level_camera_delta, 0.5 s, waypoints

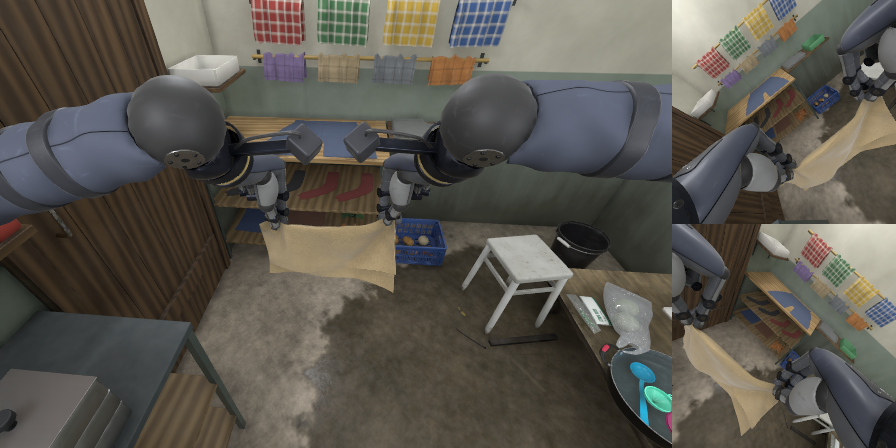R 86 285 355, -5 100 3, -15 -4 99, 0, tips 21 47 123, 25 59 127, 6 47 122, -10 43 56, -22 42 51. L -90 286 354, 5 100 4, -15 4 -99, 0, tips 13 -40 125, 24 -49 125, 6 -52 126, -10 -43 56, -22 -42 51. Base. Head 0 40. Camera 722, 0 64 77, 100 0 0

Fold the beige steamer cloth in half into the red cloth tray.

R500499498500500500500t496508497i497488496m500500500r500500500l500500501 L500499498500500500500t503484494i498507498m500507497r499500501l500500500 B526500505 E501500
